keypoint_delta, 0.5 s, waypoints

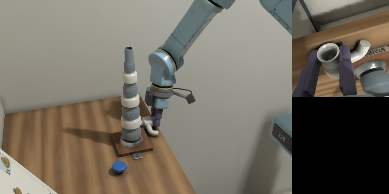R 32 598 835, -13 97 -18, 29 -14 -95, 27. Base. Camera 625, 0 52 85, 100 0 0

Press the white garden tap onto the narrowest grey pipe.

R561379494379437491369448508 B500500500
